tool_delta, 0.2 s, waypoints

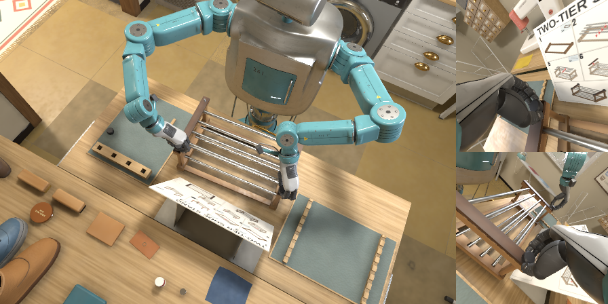R -124 1070 529, 0 100 1, 93 1 -37, 22, tips 15 29 124, 24 66 125, 6 66 125. L 244 1068 373, 0 100 0, -32 0 95, 22, tips 15 -29 124, 24 -66 125, 6 -66 125. Base. Camera 1271, 5 90 43, 100 -5 0

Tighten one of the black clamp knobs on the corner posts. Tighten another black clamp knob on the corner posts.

R501501500499500551485t502511497i499493498m500494498 L499500500500500551485t500490497i499506499m500506498
